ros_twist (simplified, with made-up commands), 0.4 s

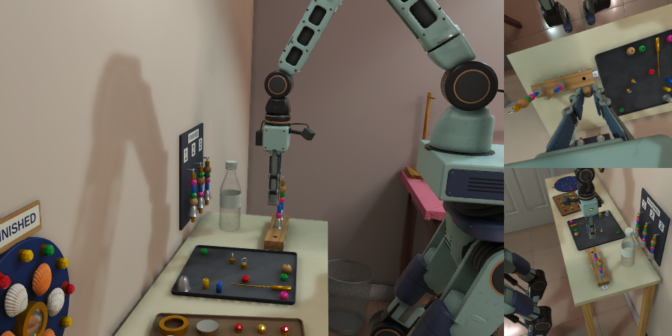R 454 -29 140, 0 1 -100, 0 100 1, 22. Base. Camera 341 1151 499, 14 -96 -24, -99 -15 4

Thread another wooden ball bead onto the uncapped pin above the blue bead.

twist: {linear: {x: -0.002, y: -0.173, z: 0.071}, angular: {x: 0.00, y: 0.00, z: 0.00}}
gripper: {position: 0.000}
cmd_vel: {linear: {x: 0.000, y: 0.000}, angular: {z: 0.000}}
